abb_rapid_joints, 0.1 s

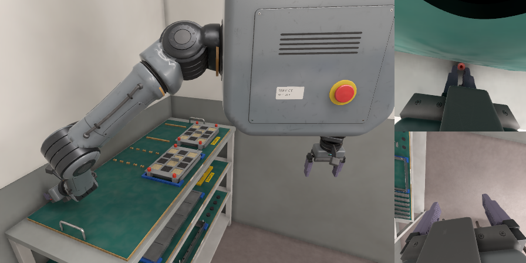R joints 74 51 -120 131 -57 -46 161, 283 -220 101, 20 0 -98, 1 -100 0, 94. L joints -40 47 6 73 25 -31 -96, 201 810 38, 30 81 -50, -94 35 0, 14. Torso joints 536. Base. Camera -570 177 656, 91 7 -41, 6 -100 -3
T_ROB_R: MoveAbsJ [73.8,50.7,-119.9,130.7,-57.2,-45.6,160.6], vmax, fine, tool0;
T_ROB_R: g_MoveTo 94.0;
T_ROB_L: MoveAbsJ [-39.8,47.2,5.7,72.5,24.8,-31.0,-95.5], vmax, fine, tool0;
T_ROB_L: g_MoveTo 14.5;
Set_torso [535.8];
Set_base [0.0,0.0,0.0];

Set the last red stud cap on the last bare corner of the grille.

T_ROB_L: MoveAbsJ [-44.5,47.9,8.4,78.1,25.2,-33.8,-95.4], vmax, fine, tool0;
T_ROB_L: g_MoveTo 11.7;
Set_base [0.2,0.1,0.0];
